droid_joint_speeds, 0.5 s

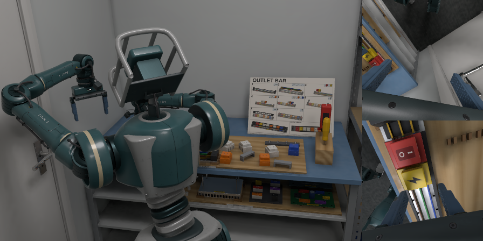R joints 85 32 -86 84 -93 97 7, 510 -162 79, -7 -7 -100, 71 -70 0, 56. L joints 128 30 -98 97 -56 98 -113, 404 105 315, 0 0 -100, 0 100 0, 110. Torso joints 387. Base. Camera -1005 458 836, 82 -44 -38, -49 -87 -6

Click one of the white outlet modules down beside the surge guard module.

[-0.07, 0.90, 0.08, 0.64, 0.02, -0.06, 0.16, 0.49, 0.00, 0.01, 0.00, 0.00, 0.00, 0.00, 0.00, 0.00, 0.000, 0.000, 0.000, 0.000]
